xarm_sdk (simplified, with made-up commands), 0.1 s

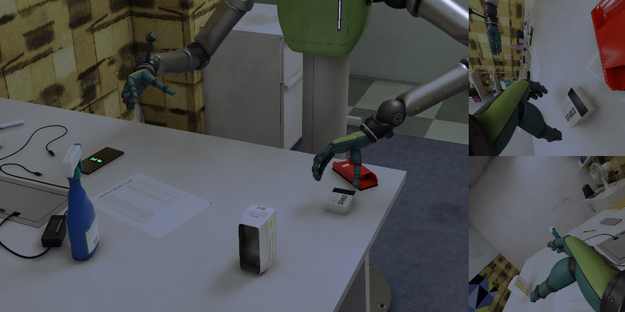R 548 -344 278, 53 83 -19, 85 -51 15, 96, tips 15 -12 123, 21 106 124, 4 106 125, -13 107 122, -28 104 102. L 519 159 82, 65 -6 -76, 9 100 0, 87, tips 15 4 124, 21 -98 125, 4 -97 125, -12 -98 122, -28 -98 105. Camera 2075 488 984, -82 -33 -46, -35 94 -4
right.set_servo_cartesian([548.4, -343.8, 277.5, 141.6, -76.1, 96.6])
right.set_gripper_position(850)
right.move_thumb(14.9, -12.0, 123.1)
right.move_index(21.1, 105.6, 124.2)
right.move_middle(3.9, 106.3, 125.3)
right.move_ring(-12.6, 106.7, 121.6)
right.move_little(-28.1, 104.4, 102.2)
left.set_servo_cartesian([518.9, 159.3, 82.0, -179.8, 40.5, 175.0])
left.set_gripper_position(769)
left.move_thumb(14.9, 4.4, 124.3)
left.move_index(21.3, -97.5, 125.4)
left.move_middle(3.9, -97.4, 125.1)
left.move_ring(-12.4, -98.1, 121.7)
left.move_little(-27.9, -98.3, 105.4)

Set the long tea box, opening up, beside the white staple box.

right.set_servo_cartesian([548.6, -343.9, 277.3, 141.6, -76.1, 96.6])
left.set_servo_cartesian([558.2, 142.4, 103.3, -179.4, 42.0, 175.2])
left.set_gripper_position(768)
left.move_thumb(14.9, 4.3, 124.3)
left.move_index(21.2, -97.5, 125.4)
left.move_middle(3.9, -97.6, 125.1)
left.move_ring(-12.3, -98.3, 121.7)
left.move_little(-28.2, -98.9, 105.4)
